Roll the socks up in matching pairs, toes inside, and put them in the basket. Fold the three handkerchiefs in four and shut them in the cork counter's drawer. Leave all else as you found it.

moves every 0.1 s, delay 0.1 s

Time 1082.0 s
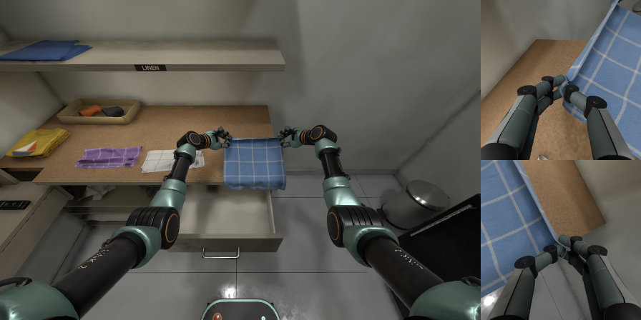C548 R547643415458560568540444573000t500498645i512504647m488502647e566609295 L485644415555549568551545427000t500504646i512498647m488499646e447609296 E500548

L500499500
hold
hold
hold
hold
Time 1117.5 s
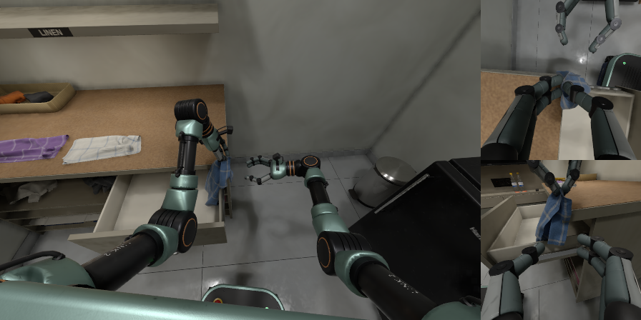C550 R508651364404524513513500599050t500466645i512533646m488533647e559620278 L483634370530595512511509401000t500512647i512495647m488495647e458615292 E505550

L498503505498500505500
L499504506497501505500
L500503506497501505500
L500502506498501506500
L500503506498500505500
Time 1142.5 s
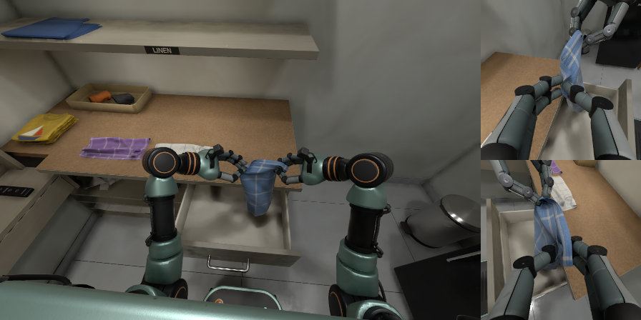C550 R529613337436561546538473588000t500495646i512504647m488505648e563632252 L499613340579550534525523406000t500512647i512495647m488495647e454632257 E505550

hold
R499499499
E498503
R500499499 L500499499 E491518
L500499499 E482535
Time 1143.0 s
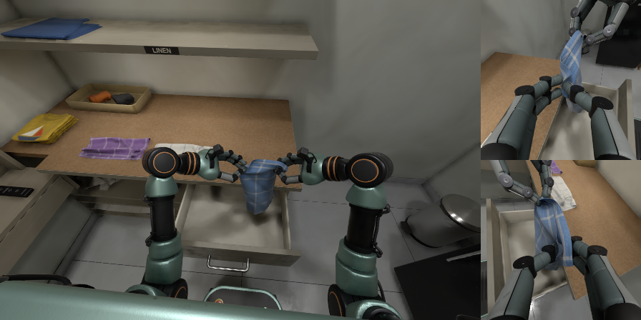C550 R528613337436561546538473589000t500495646i512504647m488505648e562632253 L498613340579551534526523406000t500512647i512495647m488495647e453632257 E505550

E478544
E483534
hold
hold
hold
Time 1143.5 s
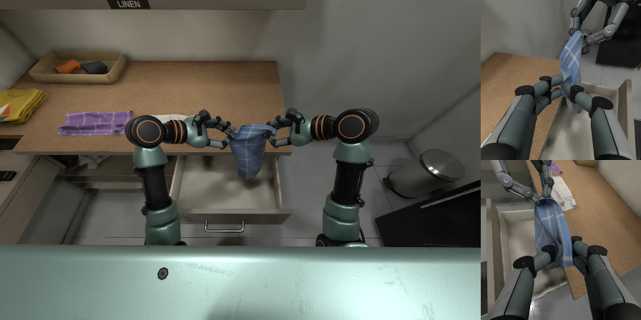C559 R520611342432561541531473591000t500495646i512504647m488505648e560629260 L490610342576551540533523408000t500512647i512495647m488495647e452629256 E500560

hold
hold
hold
hold
hold
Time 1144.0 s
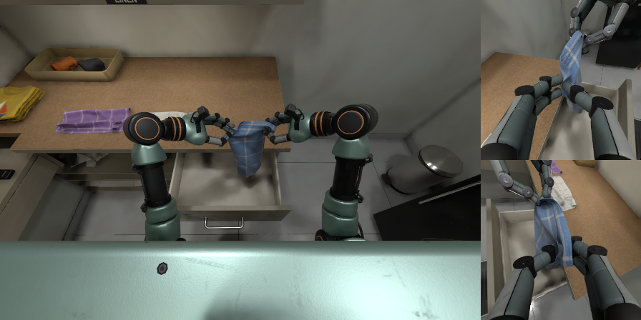C560 R519611342432561540530473591000t500495646i512504647m488505648e560629260 L490610342576551541533523409000t500512647i512495647m488495647e452629255 E500560

hold
R500505500499499499500 L500506501499501500500
R500512502498498497500 L500512502499502499500
R500515504498498496500 L499515503498503499500
R500515504498498496500 L499516503498503499500
R500514503498497497500 L499515504498503500500
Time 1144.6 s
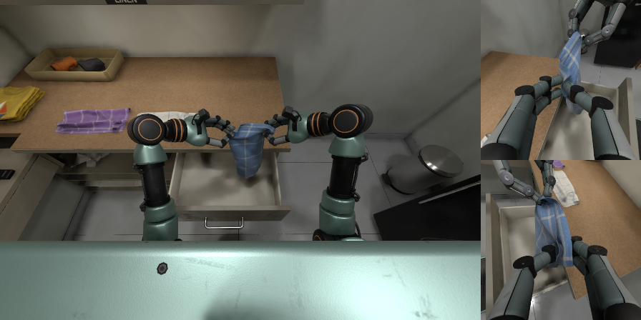C560 R519615343433564538527474593000t500495646i512504647m488505648e558629261 L490615343578551538531521407000t500512647i512495647m488495647e449630255 E500560

R500514502497497497500 L500515503498503500500
R501515503497498496500 L500515503498503500500
R500515503498498496500 L500516503498503499500
R500514503498498497500 L500515503
R500514503498498497500 L500516503499503499500
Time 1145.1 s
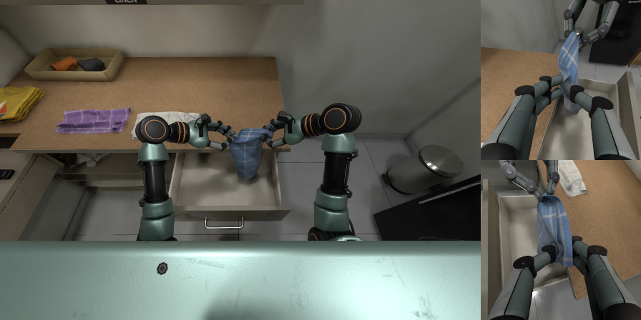C560 R519624345436570531521477595000t500495646i512504647m488505648e555629262 L490624345580551531526517405000t500512647i512495647m488495647e445630256 E500560

R500514503498498496500 L500515503498503500500
R500515503498497496500 L500515503498503500500
R500515504498497496500 L500515503498503499500
R500514503498498497500 L500515503498503499500
R500512500498499498500 L500513500
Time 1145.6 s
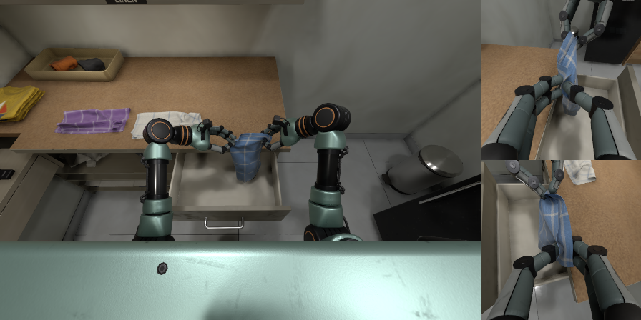C560 R519632347439575526516480597000t500495646i512504647m488505648e553628263 L490632347582551526522514403000t500512647i512495647m488495647e443630257 E500560

R500511496 L500511497
R501510494499499500500 L500510494500501501500
R501509494499499500500 L500509494
R500507493499499500500 L500508492499502500500
R500505490498499500500 L500506490498502500500
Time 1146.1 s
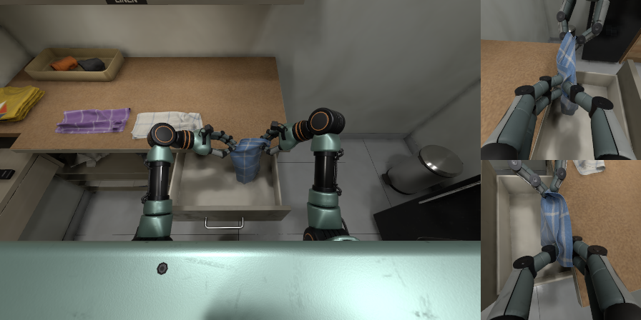C560 R520638346440577523514482597000t500495646i512505647m488505648e553629261 L490638346583552523519513403000t500512647i512495647m488495647e442630256 E500560

R500504488498498500500 L499504488498502500500
R500504487498498500500 L500503487499502500500
R500504488 L500504488499502500500
R501504488498499500500 L500504488499502500500
R501504488498498500500 L500504488499502500500
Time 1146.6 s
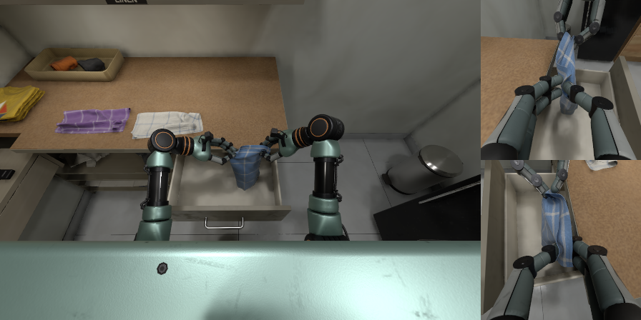C560 R519641340439577519512485598000t500495646i512505647m488505648e553630257 L490641340583552519516510402000t500512647i512495647m488495647e442631252 E500560

R500504488498498500500 L500505488499502500500
R500504488498498500500 L500505488499502500500
R500504488 L499504488498503500500
R500505488498498500500 L499505488
R500506488 L500505488499502501500
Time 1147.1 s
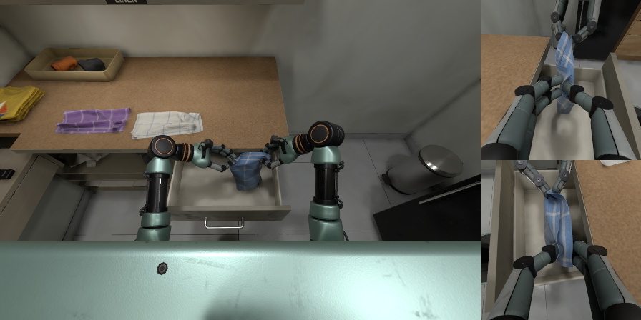C560 R519644334439578515509488599000t500495646i512505647m488505648e553630253 L490644334584552514512508401000t500512647i512495647m488495647e441631249 E500560

R501505489498498500500 L500505488499503501500
R501505489498498501500 L500505488498503500500
R501506488497498501500 L500506489498502500500
R500506488 L500506489499502500500
R500505488498498500500 L500506488499503501500
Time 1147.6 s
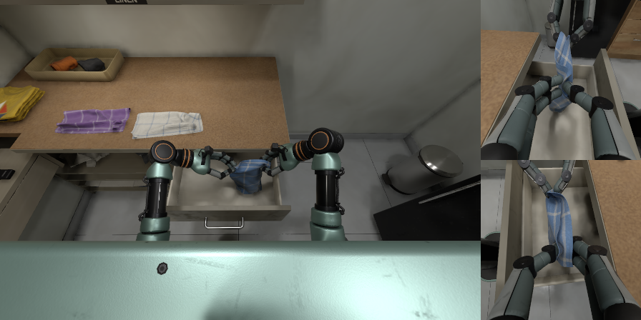C560 R520648328438578509506493600000t500495646i512505647m488505648e554631248 L490648328584553509508505400000t500512647i512495647m488495647e441631244 E500560

R500505488498498500500 L499506488498503501500
R501505489498498500500 L500505489
R501506489498498500500 L500506489499502500500
R500506489498498501500 L500506488499503500500
R500505488498498501500 L499506488498503500500
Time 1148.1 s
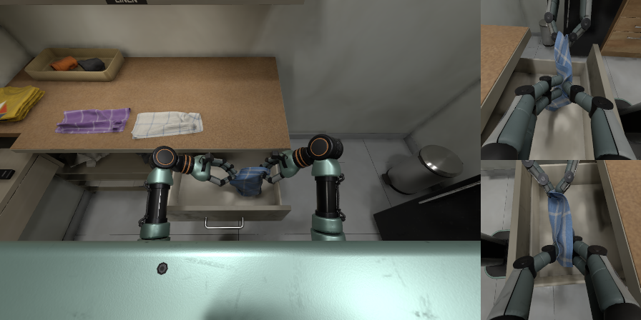C560 R519651322438578504502497600000t500495646i512505647m488505648e555631244 L490651322584554504504503400000t500512647i512495647m488495647e441632241 E500560

R500505488498498500500 L500505488498503501500
R501505489498499500500 L500505489
R500503493 L500503493
hold
hold
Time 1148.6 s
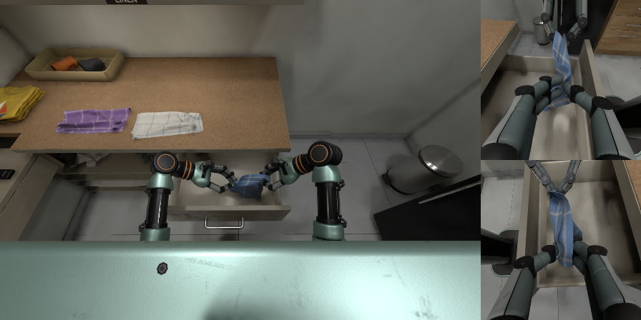C560 R519653318437578501501500600000t500495646i512505647m488505648e555632241 L490654318584554501500500400000t500512647i512495647m488495647e442632239 E500560

hold
hold
hold
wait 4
R501503497499499500500 L499503497499502500500
R501507495498498501500 L500507494498503500500
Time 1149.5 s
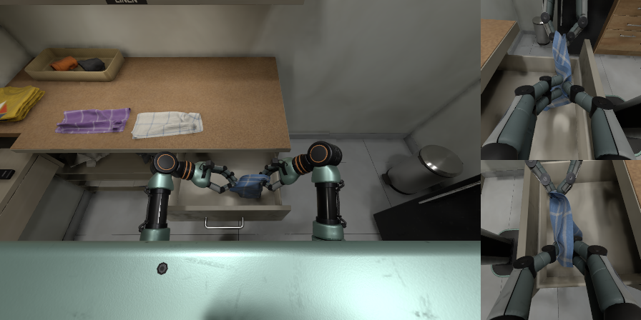C560 R519654318437578501501500600000t500495646i512505647m488505648e555632241 L490654318584555500500500400000t500512647i512495647m488495647e442632239 E500560

R501509493497498501500 L500509493498503500500
R500509493497498501500 L500509493499502500500
R500509493498498500500 L499509493499502500500
R500508494498498500500 L499508494498503500500
R501508494498498501500 L500508494498503500500
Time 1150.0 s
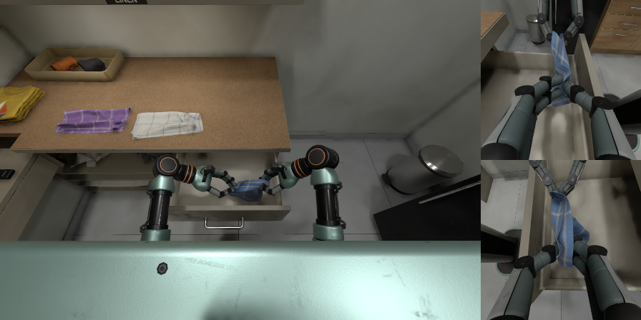C560 R519659315436577495497504600000t500495646i512505647m488505648e556632240 L490659315584554495496497400000t500512647i512495647m488495647e441632238 E500560

R501509494498498501500 L500509494499503500500
R501510495498498500500 L500510494499502500500
R500510496498498500500 L499510496499502500500
R500509497498498500500 L499510497498502500500
R500510497 L500510497499502500500
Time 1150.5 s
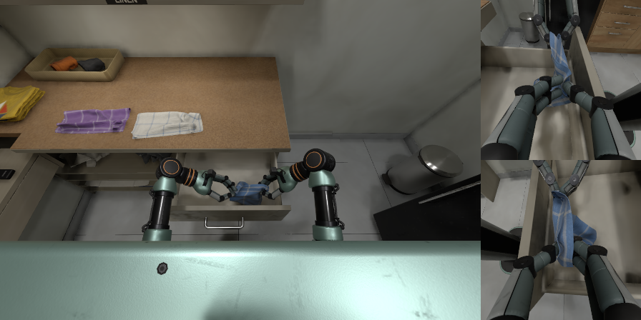C560 R519664312436576489493508599000t500495646i512505647m488505648e556632240 L490664312584554490491495401000t500512647i512496647m488495647e441632239 E500560

R501510497499498500500 L500510497499502501500
R501509496498498500500 L500510497499502501500
R501505498
L499502499500501500500
L499499499
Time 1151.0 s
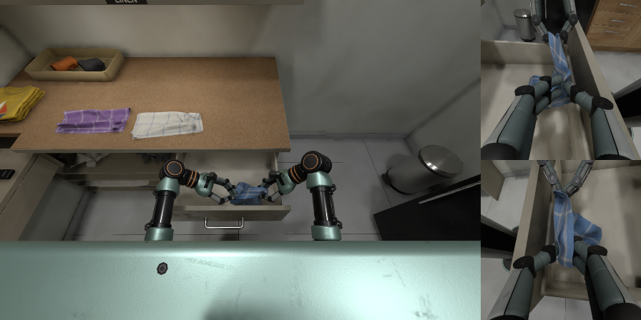C560 R519669311436576486491511599000t500495646i512505647m488505648e556632240 L491669311583554486488493401000t500512647i512496647m488495647e442632240 E500560

hold
hold
R500490501502501500500 L499490501501498500500
R500480503503503501500 L499480503502497501500
R500476503503503501500 L500476503503496501500
R501475503503503501500 L500476503503496501500
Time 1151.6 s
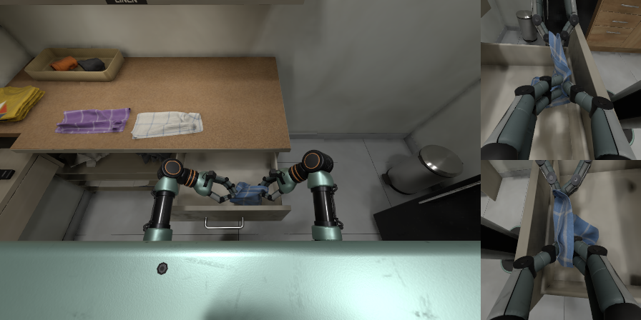C560 R519665312436576489493508599000t500495646i512505647m488505648e556632240 L490665312583554489490494401000t500512647i512496647m488495647e442632239 E500560

R500475504504503501500 L500476504502496500500
R500476504504503501500 L500475505502496500500
R500476504504503501500 L500476504503496500500
R500476505504503501500 L500477504503496501500
R500478508504503501500 L500478508503496501500
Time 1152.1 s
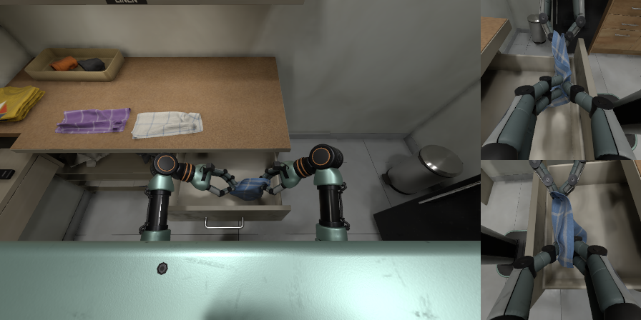C560 R519653314435576498498502600000t500495646i512505647m488505648e557632240 L491653315583555498498499400000t500512647i512496647m488495647e443631237 E500560

R500481512504504501500 L500481512503496500500
R500482515504504501500 L499482515503496500500
R500483516504504501500 L499482515504495500500
R500482515505504502500 L500482515504495501500
R500482514505504502500 L500482515504495501500
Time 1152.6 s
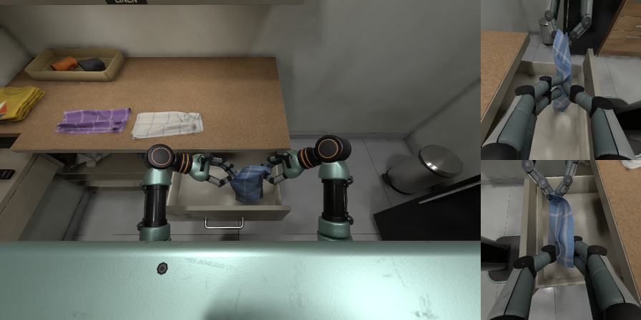C560 R519643321434575507505495600000t500495646i512505647m488505648e558632244 L490643321582556508506504400000t500512647i512496647m488495647e444631240 E500560

R500482514505504501500 L500482514503495501500
R500483515505504501500 L500483515503495500500
R500489517504503501500 L500489517503496500500
R500495519503503501500 L499495519503497501500
R500498521503503501500 L500498520503497501500
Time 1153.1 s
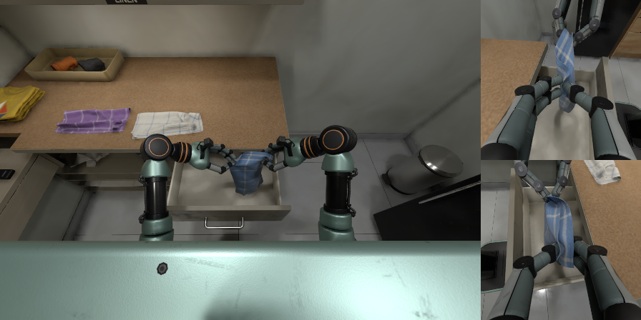C560 R519635330433572518512487598000t500495646i512505647m488505647e559631250 L490635330581556518515510402000t500512647i512496647m488495647e446631246 E500560

R500499520503503500500 L500499520502497501500
R500498520503503500500 L500499520502496501500
R500498520503503500500 L499498520503496501500
R500498521503503501500 L500498520503497501500
R500499520503503501500 L500498521503497501500
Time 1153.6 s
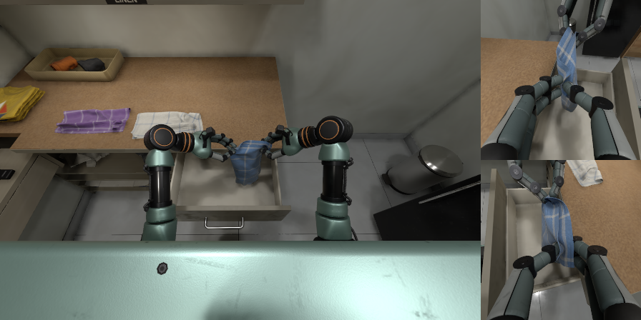C560 R519634342434570525517482597000t500495646i512505647m488505647e558630257 L490634341578557525520515403000t500512647i512496647m488495647e447630253 E500560

R500498520504503500500 L500498521503497501500
R500498520504503500500 L499498520503496501500
R500498520503503500500 L499499520502496501500
R500498520503502501500 L500499520502497500500
R500499517503502501500 L500499516502497500500
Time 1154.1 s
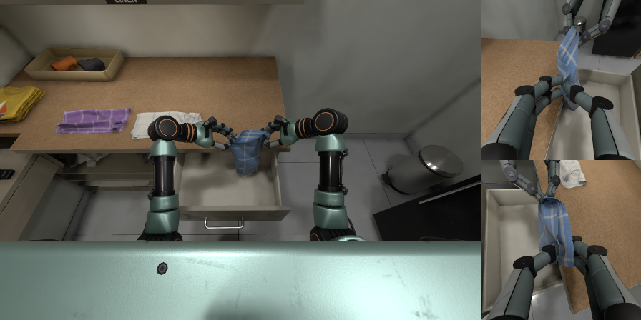C560 R519634354435568533523477594000t500495646i512504647m488504647e557628264 L490634354576557533526520405000t500511646i512496647m488495647e448628261 E500560

R500500514502502500500 L499500514502497501500
R500500512502502500500 L500500512502498501500
R500500512502502500500 L500500512502498500500
R500501512502502500500 L500501512502498500500
R500500512502502500500 L499500512
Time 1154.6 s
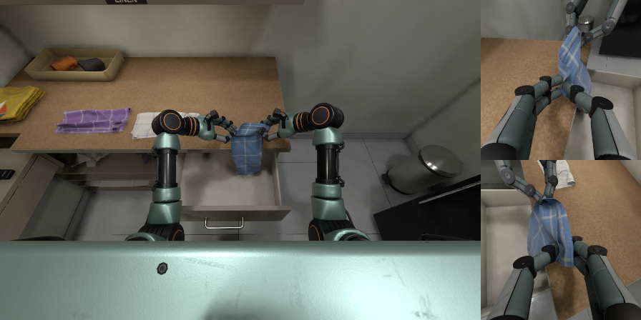C560 R519634361435567537526474593000t500495646i512504647m488504647e557627267 L491634361574556537529522407000t500511646i512496647m488495647e448628264 E500560

R500500512502502500500 L500500512502498501500
R500500512502502500500 L500500512
R500500512502502500500 L500501512501498500500
R501500512502502500500 L499500512502498500500
R500501512502502500500 L499501511502498500500
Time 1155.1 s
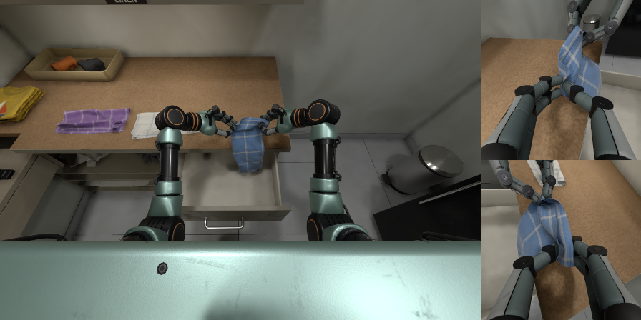C560 R519635369437565541529471591000t500495646i512504647m488504647e556626271 L491635369573555541532525409000t500511646i512496647m488495647e448626269 E500560

R500501511502501500500 L500500512502498500500
R500500512502501500500 L500501512501498501500
R500500512502502500500 L500500512502497501500
R500500512502502500500 L500500512
R500500512502502500500 L500500512502498500500
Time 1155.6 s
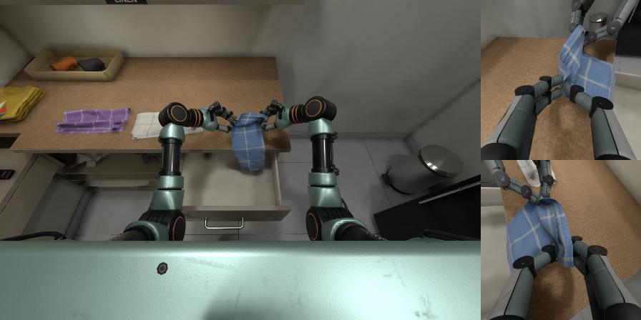C560 R519636375438564545531468589000t500495646i512504647m488504647e555624273 L490636375571555545535528411000t500511646i512496647m488495647e449625272 E500560

R500500511502502500500 L499500511
R500500510 L499501510501498500500
R500500509502501500500 L500500509501498500500
R500500509502501500500 L500500509501498500500
R500500508502502500500 L500499509502498500500
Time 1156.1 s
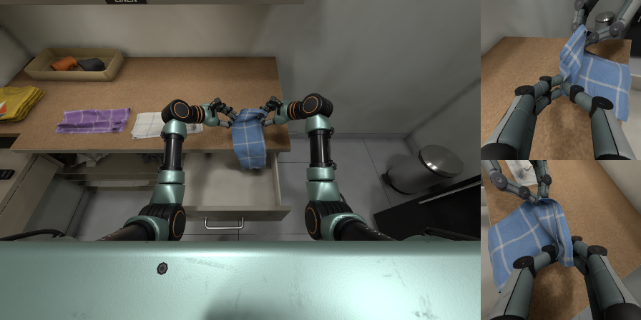C560 R519637382439563549534465587000t500495646i512504647m488504647e555622277 L491637382569554548538530412000t500511646i512496647m488495647e449623276 E500560

R500499509 L499500509
R500500509501501500500 L500500509501499500500
R500500510501501500500 L500500510501499500500
R500500509502502500500 L500500510502498500500
R500499509 L500500509
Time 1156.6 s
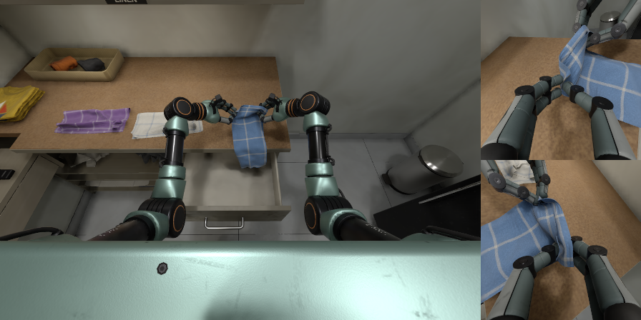C560 R519637387440562551536463586000t500495646i512504647m488504647e554621280 L491637387568553551540531414000t500511646i512496647m488495647e448621279 E500560

R500499509502501500500 L500500508501498500500
R500500509 L499500509501498500500
R500501509501502500500 L500500509
R500499509502502500500 L500500509502499501500
R500499509 L500500509502498500500
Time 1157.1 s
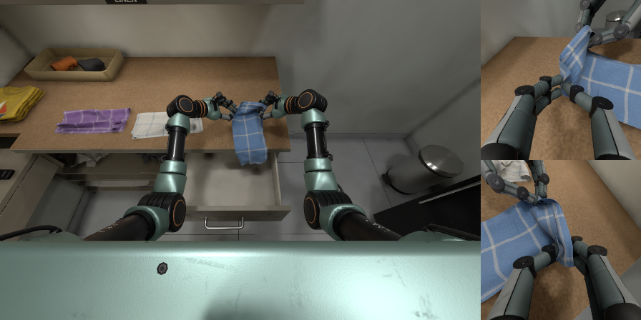C560 R519638392442560554538461584000t500495646i512504647m488504647e554619283 L491638393567552554543533416000t500511646i512496647m488495647e449619282 E500560

R500500508501501500500 L499499508
R501500505 L499499505
hold
hold
L500499499
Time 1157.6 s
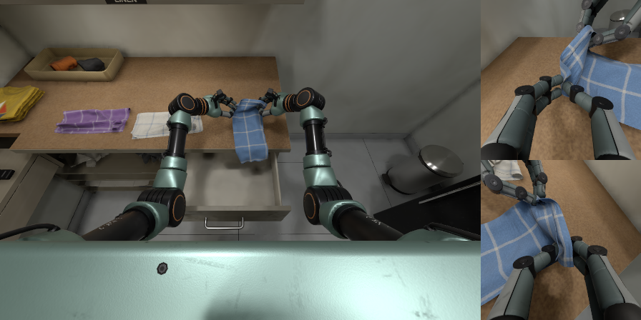C560 R519638396442560556539460583000t500495646i512504647m488504647e554618285 L490638396566551556544534417000t500511646i512496647m488495647e448618284 E500560

L500499499
hold
E500490
E500470
E500452
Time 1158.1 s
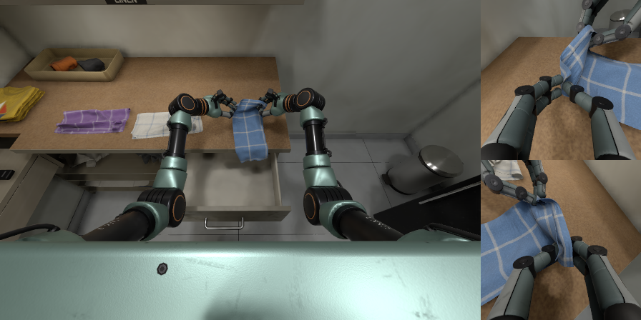C560 R519638395442560556539460583000t500495646i512504647m488504647e554618284 L491638396566551556544534417000t500511646i512496647m488495647e448618284 E500560

E500450
hold
hold
hold
hold
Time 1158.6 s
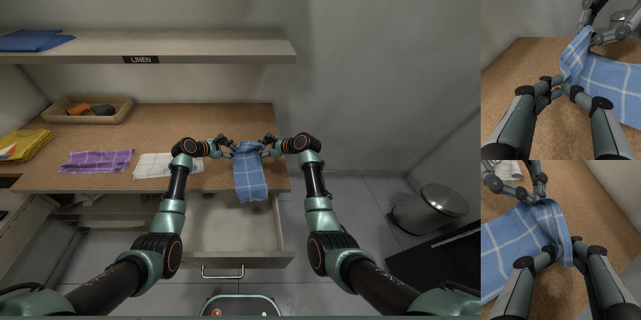C548 R520641393442560556539460583000t500495646i512504647m488504647e554621282 L491641393566551556544534417000t500511646i512496647m488495647e448621281 E500548

hold
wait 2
R501499500501500500500 L501499501
L502499503501499501500
R502499500501501500500 L502499505
R502499499 L502499505
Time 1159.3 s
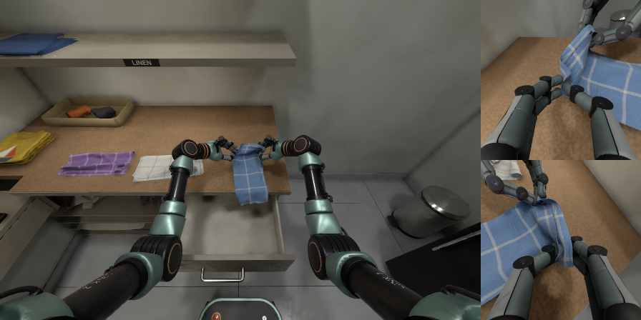C548 R520641393442559556539460583000t500495646i512504647m488504647e554621282 L491641394565551556544535417000t500511646i512496647m488495647e449621282 E500548

R502499499 L502499504
R502499499 L502499504501499500500
R501499500501500500500
hold
hold
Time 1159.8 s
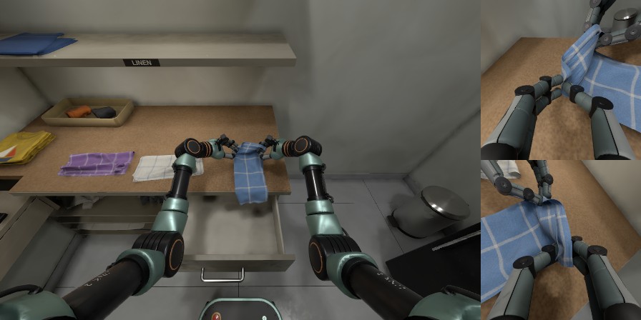C548 R521641394443559557540459582000t500495646i512504647m488504647e555621282 L492641397565550557545536418000t500511646i512496647m488495647e450620284 E500548

R500498498
hold
hold
R501499495 L500499495
R501498491501499499500 L500498490501501500500
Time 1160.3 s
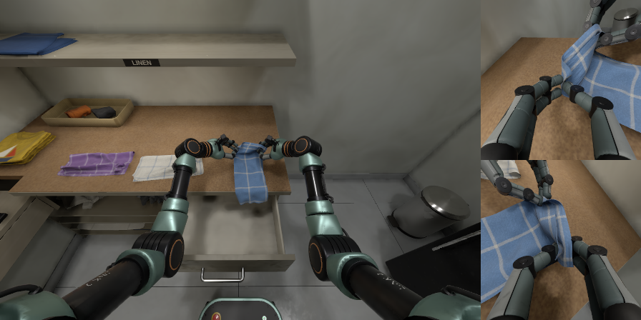C548 R521641393443559557540459582000t500495646i512504647m488504647e555622281 L492641396565550558545536418000t500511646i512496647m488495647e450620283 E500548

R500498489502499499500 L500498487502502501500
R500498489502499500500 L500497488502502501500
R500498489502499500500 L500498488502501501500
R501498490502498499500 L500498489502501500500
R500498490502498499500 L500499488502502500500
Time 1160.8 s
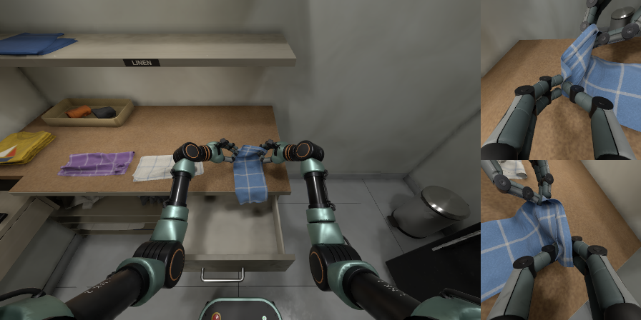C548 R521641388442558558537455581000t500495646i512504647m488504647e555625276 L492641390565549557543539418000t500511646i512496647m488495647e450623278 E500548

R500498489502498500500 L500498488502502501500
R500498489502499500500 L500498488502501501500
R501497489502499500500 L500497488502501501500
R501496489502498499500 L500497488503502501500
R501495489503497499500 L500495488504503501500
